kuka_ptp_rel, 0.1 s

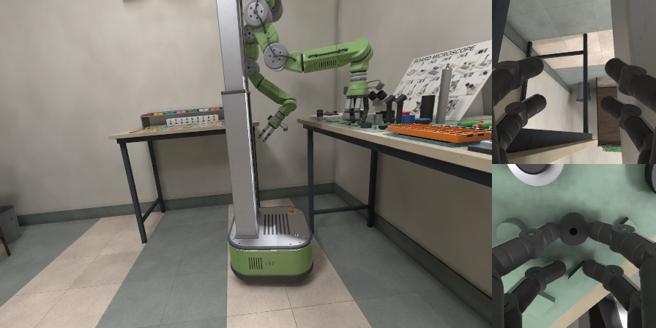R joints 8 -23 33 83 142 114 -96, 383 -241 841, 0 0 -100, -65 -76 0, 21, tips 18 -19 146, 18 19 146, -18 15 145, -18 -15 145. L joints -9 -46 27 70 144 115 -126, -11 204 733, -67 7 -74, -10 -99 0, 49, tips 18 33 147, 18 -33 146, -18 -33 146, -18 33 146. Torso joints 839. Base. Camera 42 -1208 943, -12 96 -26, 99 10 -8

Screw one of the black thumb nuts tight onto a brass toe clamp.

R: PTP_REL {A1 0.01, A2 -0.08, A3 0.13, A4 0.09, A5 -0.11, A6 0.19, A7 -0.11}
R: GRIP(5.3)
L: PTP_REL {A1 0.12, A2 0.00, A3 0.01, A4 -0.02, A5 -0.06, A6 -0.01, A7 -0.09}
L: GRIP(49.8)
